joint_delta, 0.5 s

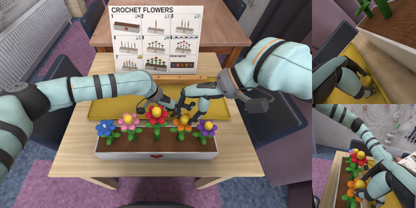R joints 67 66 -39 130 119 -73 44, 387 -74 939, -33 23 -91, 53 85 2, 9, tips 12 23 104, 13 54 106, 5 36 58. L joints 85 34 -79 83 111 -52 -18, 513 -48 748, -1 0 -100, 0 100 0, 18, tips 13 -18 104, 13 -61 105, 5 -36 63. Torso joints 153. Base. Head 0 40. Camera 205 -1 1253, 58 0 -81, 0 -100 0

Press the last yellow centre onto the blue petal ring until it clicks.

R519506504496522492506507t500494500i500506500m500500499 L500500500500500500500482t500490499i501511499m500500498
